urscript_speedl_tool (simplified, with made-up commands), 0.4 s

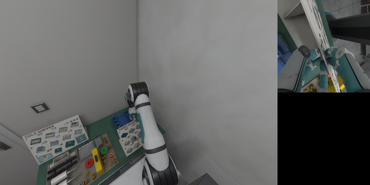R -22 782 577, 28 87 -41, -64 -16 -75, 16, tips 0 -17 147, 15 -5 147, 9 13 148, -9 12 147, -14 -5 147. Base. Camera 1033, 0 60 80, 100 0 0

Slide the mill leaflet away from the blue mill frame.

speedl(in_tool([0.011, 0.007, 0.008, 0.02, 0.01, -0.04]), a=5)
rq_move(255)
set_thumb([0.000, 0.014, -0.003])
set_index([0.008, -0.004, -0.002])
set_middle([0.006, 0.008, -0.002])
set_ring([0.007, -0.009, -0.002])
set_little([0.013, 0.004, -0.001])
set_base([0.000, 0.000, 0.000])
